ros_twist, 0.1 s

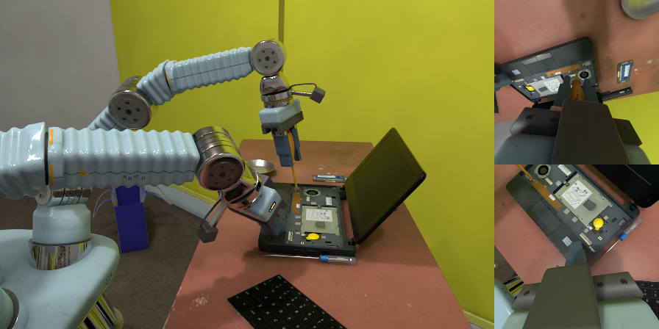R 637 -53 40, 36 50 -79, 81 -58 0, 0. L 661 136 104, 22 -3 -97, 48 87 9, 25. Camera 666 -682 415, -11 92 -37, 99 12 -1

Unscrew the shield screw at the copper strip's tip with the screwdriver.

right_twist: {linear: {x: 0.000, y: 0.000, z: 0.000}, angular: {x: 0.00, y: 0.00, z: 0.00}}
right_gripper: {position: 0.000}
left_twist: {linear: {x: -0.007, y: 0.001, z: 0.021}, angular: {x: 0.42, y: -0.06, z: -1.96}}
left_gripper: {position: 0.000}
